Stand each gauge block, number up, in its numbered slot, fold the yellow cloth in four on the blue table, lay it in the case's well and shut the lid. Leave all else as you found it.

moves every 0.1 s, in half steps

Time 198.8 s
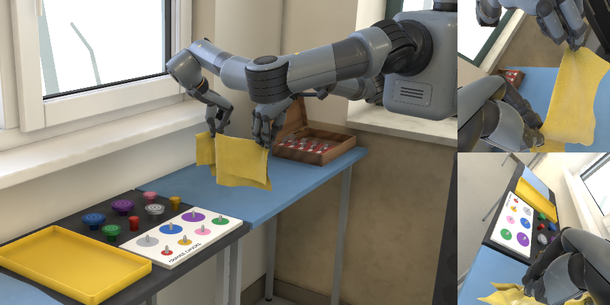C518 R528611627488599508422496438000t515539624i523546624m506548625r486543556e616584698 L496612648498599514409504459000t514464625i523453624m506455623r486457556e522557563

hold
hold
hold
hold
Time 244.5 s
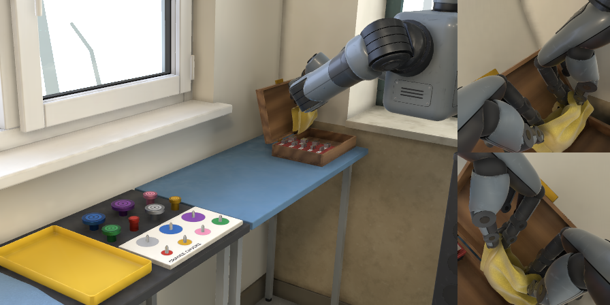C518 R581615775491599506408489537000t511540622i524551625m506556625r486543556e681589717 L570615759511595530557519420000t516461624i524447626m506447621r486457556e557578636

R510554478496498512500 L508554478496498512500
R518554478496500512500 L515552479498500513500e506518487
R525550478499500512500 L523548477499500512500e508518488
R531548480504498512500 L529548479502498511500e512522489
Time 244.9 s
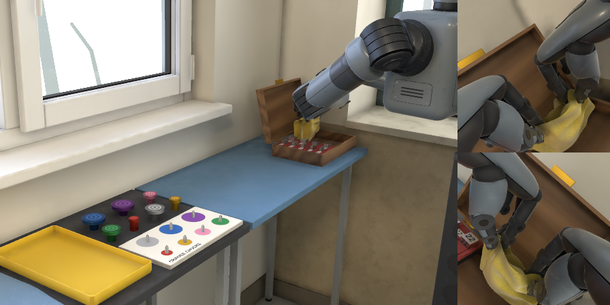C518 R584626770482598505409482536000t511541622i524551625m506556625r486543556e687594710 L573626754502596529555523420000t516461624i524447626m506447621r486457556e559582634

R535546481505500511500 L534546479505500511500
R538546480506500512500 L536546479505500511500
R540546481506500512500 L538546480506500512500e513512495
R542546481506500512500 L540546481508500513500e504496505
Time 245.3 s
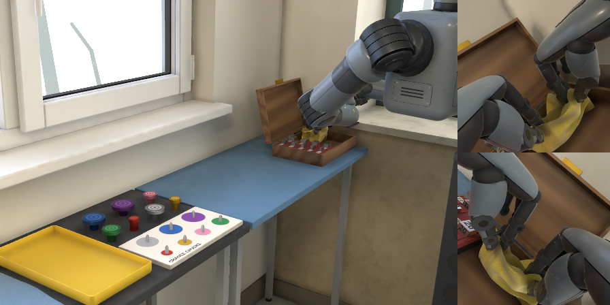C518 R592636766473596509411472535000t511541622i524551625m506556625r486543556e696597700 L581636750494594534553532421000t516461624i524447626m506447621r486457556e562587632

R541546482508500513500 L540546481508500513500e504490512
R541546482508500513500 L540546481506500512500e509490516
R536540483508500510500 L534540482506500512500e511490515
R529532486506500509500 L526532487506498509500e513492514
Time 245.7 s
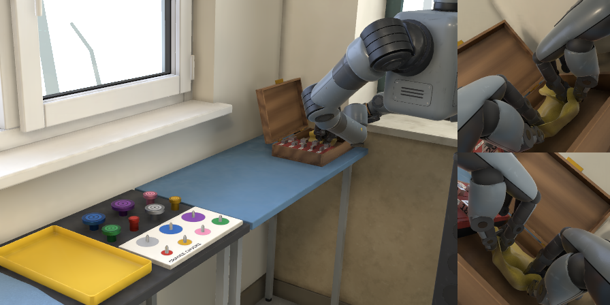C518 R600645763465593515413462533000t511541622i524551625m506556625r486543556e704597692 L589645747486591539550541424000t516461624i524447626m506447621r486457556e564585635

R518518491 L515518493e509496508
L502506497
hold
hold
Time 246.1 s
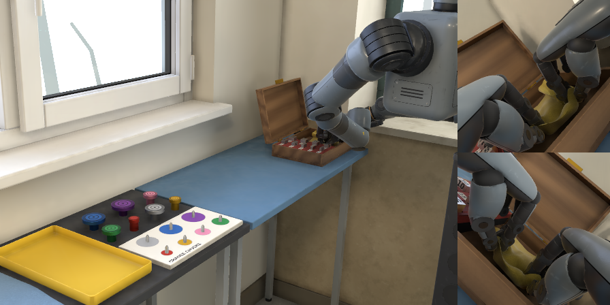C518 R601646763464592515414461533000t511541622i524551625m506556625r486543556e706597690 L591647747485591540550542424000t516461624i524447626m506447621r486457556e565584636

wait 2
R500502500
hold
R498500499t509528486i499486493m500486491r500500502 L497500501t505469484i498519491m500506496r500501502
R496498499500498500500t507507497i500502499m500499497r500498506 L496498502t502491495i500503498m500496501r500501505
R494496501t506490501i501513500m500509499r500499507 L495494504t501509500i501489500m500488503r500503507
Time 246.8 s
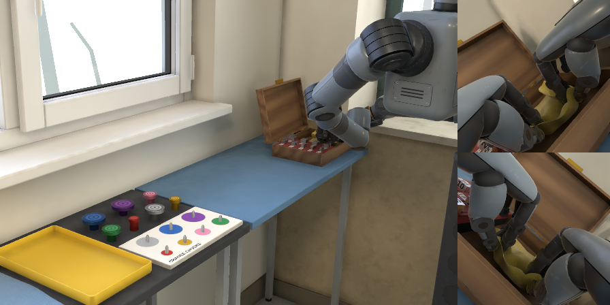C518 R601646763464592515414461532000t512541622i524553625m506557624r487542558e706597690 L590646747485591539550542424000t516460623i524445626m506445621r487458558e565584636

R494494501t506486502i501514500m500510500 L495492504t501513500i501489498m500488503r500502507
R492492502t503484502i501513500m500510501r500499505 L497492505t501515501i501487498m500490502r500500506
R492490502t500495501i500503500m500501501r500499504 L497490505t500503501i500498500m500500501r500500504
R498480499t499496500i500503500m500502500 L499482502t500503500i500497500m500498500r500500502e488484506
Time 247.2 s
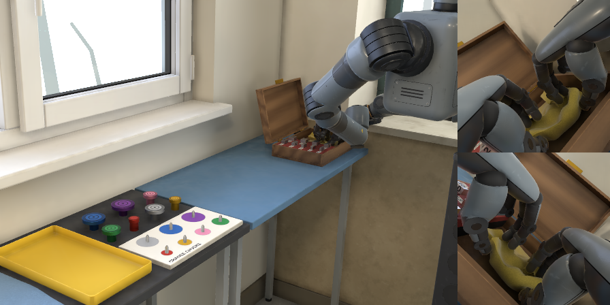C518 R600644763464592515414461532023t517527624i525567624m506567624r487540566e705597691 L589645748485591539550541424023t517473623i525434624m506434625r487460566e564583636

R504466498t499499500i500501500m500501500 L502470494t500502500i500498500m500498500e476472510
R504452498t500496500i500504500m500504500 L502456489t500504500i500496500m500495500e468472504
R501440498 L502444487m500497500e467478499
R496446502 L499450487
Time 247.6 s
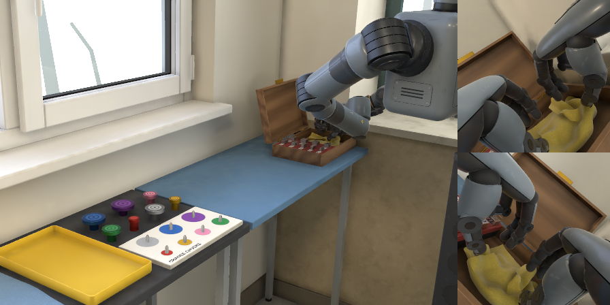C518 R600636763464592515414461532028t517525624i526569624m506569624r487540567e707595692 L590637746485591540550542424027t517475623i525431624m506431625r487460567e558578637

R492458504 L498462489i500499500
R493478503 L499480494
L498494499
hold
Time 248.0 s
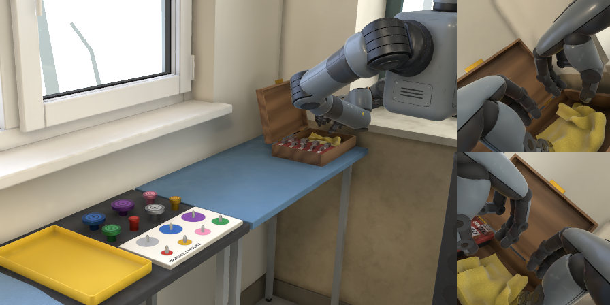C518 R599629763464592515414461532030t517523624i526570625m506570625r487540567e707595693 L589630745485591539550541424029t517476624i526430625m506430625r487460567e555577636

hold
L489494488
L475486473498502499500
L455484457491502496500e442484465
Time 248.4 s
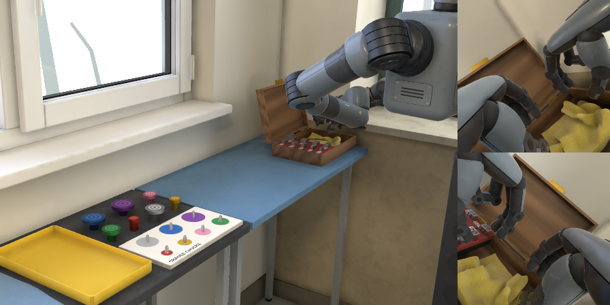C518 R599629763464592515414461532030t517523624i526570625m506570625r487540567e707595693 L586629740486591538550540423029t517476624i526430625m506430625r487460567e551576634

R498498499 L441484445484502491500e431476455
L438488445477504487500e434474452
L441496452474504485500e441472455
L443500456473506483500e450468460
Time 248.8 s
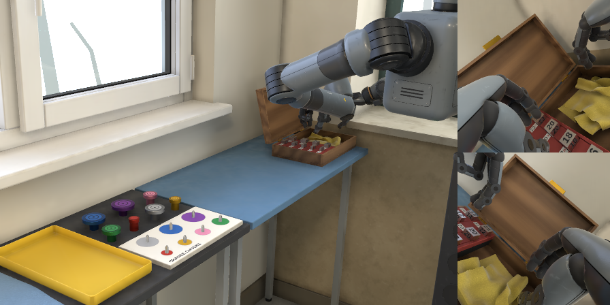C518 R599629763464592515414461532030t517523624i526570625m506570625r487540567e707595693 L573627728496597523551521416029t517476624i526430625m506430625r487460567e537571624

L445500457473506483500
L456498465477504487500
R500500500 L468498473482502490500
L483500486489502495500
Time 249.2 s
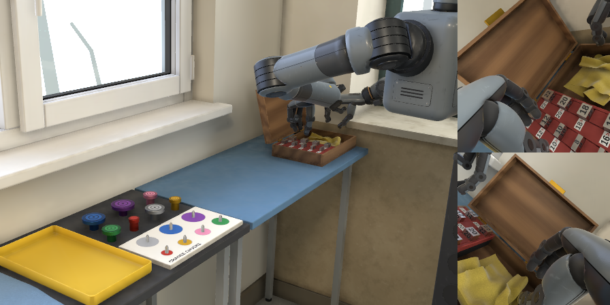C518 R599629763464592515414461532030t517523624i526570625m506570625r487540567e707595693 L564627721506600508549504413029t517476624i526430625m506430625r487460567e530565617

hold
hold
hold
R483482500499504497500m500501500
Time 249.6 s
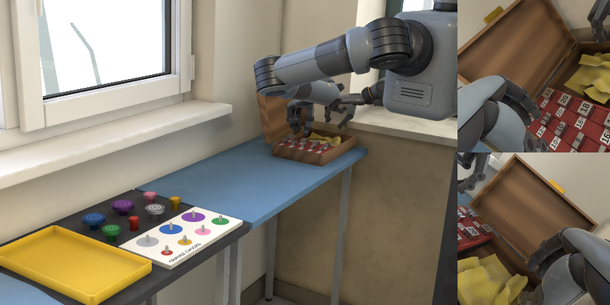C518 R599629764464592515414461533030t517523624i526570625m506570625r487540567e707595693 L564627721506600507549503413029t517476624i526430625m506430625r487460567e530565617

R464464502498506496500t500499500i500501500
R444446503496508492500
R430432503494510488500m500501500
R426422502492510487500t500499500
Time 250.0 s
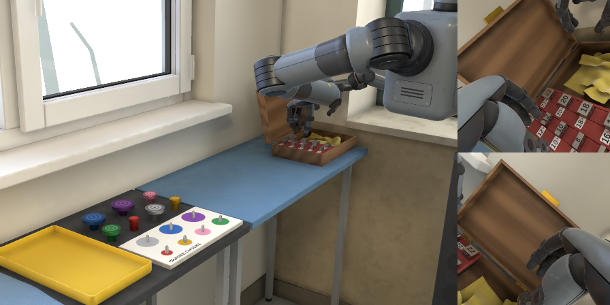C518 R586616764471595514414468540032t517523624i526571625m506571625r487540567e696598699 L564627721506600507549503413029t517476624i526430625m506430625r487460567e530565617

R427418500492510487500t500499500i500501500m500501500
R427418500494512488500m500501500
R427420500494512488500t500499500i500501500m500501500
R422422504494510488500t500499500
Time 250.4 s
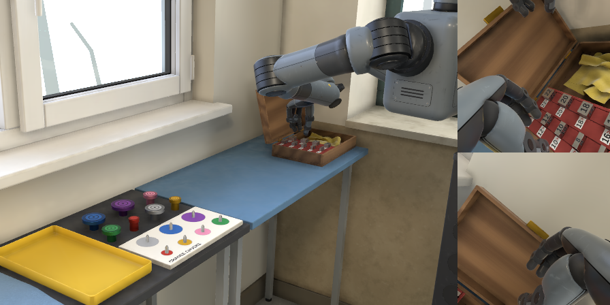C518 R571598764482598510415479549034t517522624i526572625m506572625r487540567e677595712 L564627721506600507549503413029t517476624i526430625m506430625r487460567e530565617

R418428509495510489500t500499500i500501500m500501500
R414436516494508491500t500499500
R416448523496506492500
R432470524498504496500
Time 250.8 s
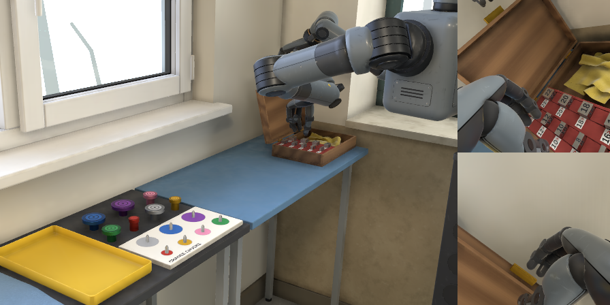C518 R553585768489599507417487555035t517521624i526573625m506573625r487540567e655584723 L564627721506600507549503413029t517476624i526430625m506430625r487460567e530565617

R454490521
R478500514
R495502504502500501500
hold
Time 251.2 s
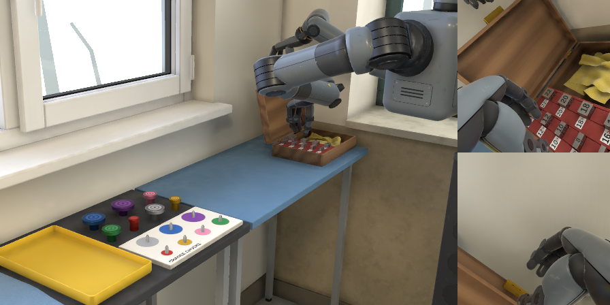C518 R548585771489599507417487555036t517521624i526573625m506573625r487540567e648581724 L564627721506600507549503413029t517476624i526430625m506430625r487460567e530565617

hold
R504518498 L490498483
R508534496 L479496464
R514538490 L469496442e471488446
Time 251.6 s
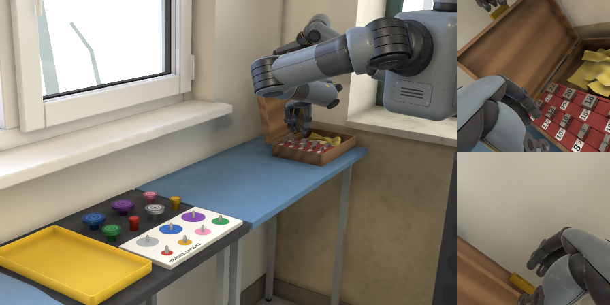C518 R550590770489599507417487555036t517521624i526573625m506573625r487540567e650583723 L562627716506600507549503413029t517476624i526430625m506430625r487460567e527564613

R523528484 L462494425e467482428
R540510474 L458492417e467480417
R554494464501500503500 L456494416e473478413
R562490460502500504500 L456494416e479476410
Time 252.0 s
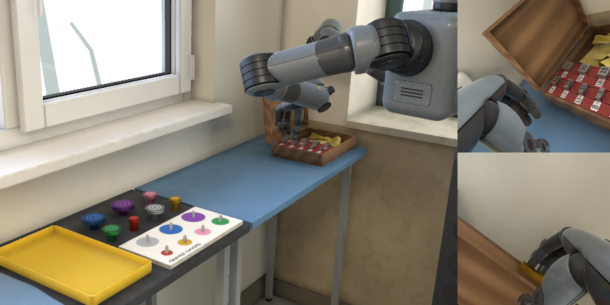C518 R559592764487599508418485555036t517521624i526573625m506573625r487540567e659588720 L552625697506600507549503413029t517476624i526430625m506430625r487460567e521560595

R564492459504500505500 L456494416e485472409
R564500459508502513500 L458492417e492470409
R564510459514502522500 L461494422e499470414
R562516460518500527500 L469496440e501468435
